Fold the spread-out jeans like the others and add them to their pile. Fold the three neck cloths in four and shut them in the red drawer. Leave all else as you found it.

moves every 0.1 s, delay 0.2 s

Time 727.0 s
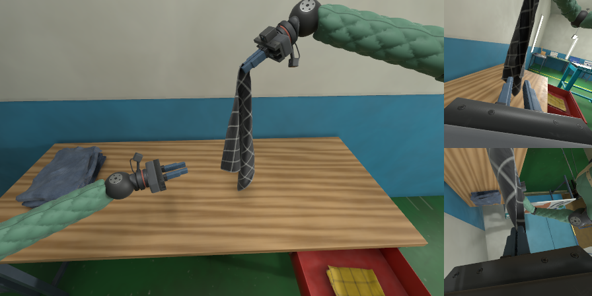C541 R514546389421553469536500407002e653536325 L467624366592503540540500408022e322617260 E500540

hold
hold
hold
hold
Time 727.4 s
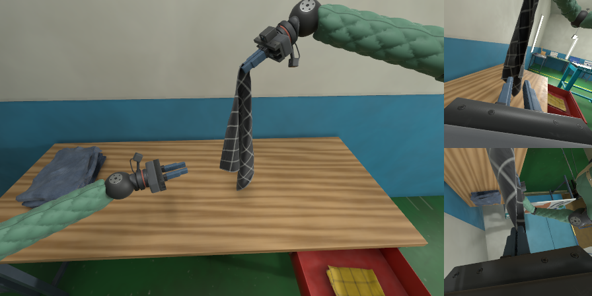C541 R514546389421553469536500407002e653536325 L467624366592503540540500408022e322617260 E500540

hold
hold
hold
L502500504500504500500e506506511
L505503509500508500500e512513517
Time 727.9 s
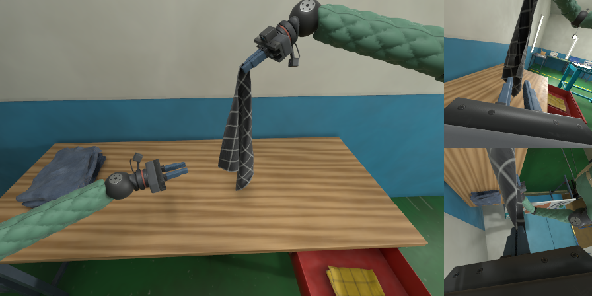C541 R514546389421553469536500407002e653536325 L467624366592503540540500408022e322617260 E500540

L509505515501512499500e520521524
L511507517501515498500e525524530
L513505516500517498500e527523534
L515505513500517499500e527520535
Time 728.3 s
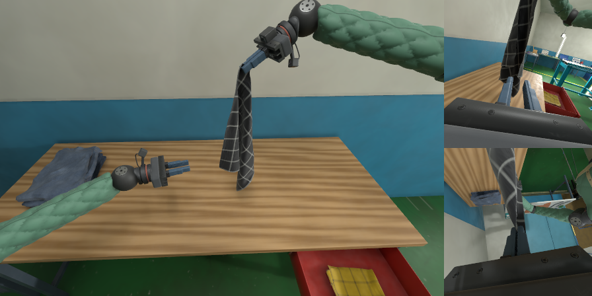C541 R514546389421553469537500407002e653536326 L469626372596502527527500404022e326622266 E500540

L517504510501516499500e528517536
L518504507501515500500
L519503506500514500500
L521502505500514500500
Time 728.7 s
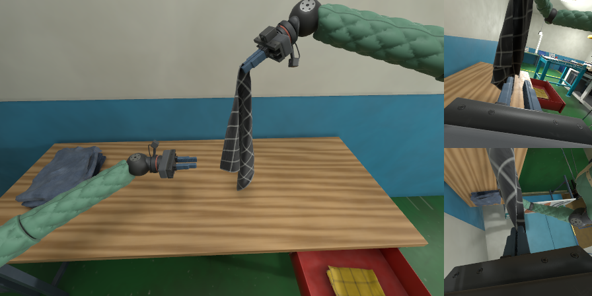C541 R514546389421553469537500407002e653536325 L476629377600499502502500400022e336629278 E500540

L518501503500510501500
L513501501500507501500
L507500499500504500500
hold
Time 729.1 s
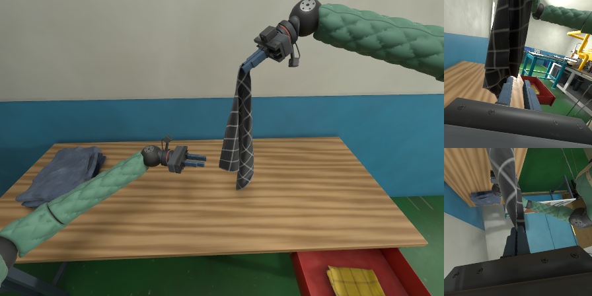C541 R514546389421553469536500407002e653536325 L483630379599500484484500401022e346633290 E500540

hold
hold
hold
hold
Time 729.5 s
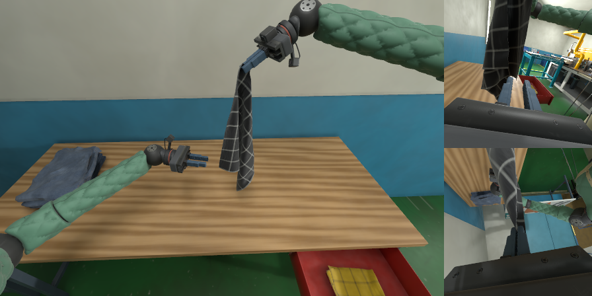C541 R514546388421553469536500407002e653536325 L484630379598500482482500402022e348634293 E500540

L500499500
L499499500
L499499500
hold
hold
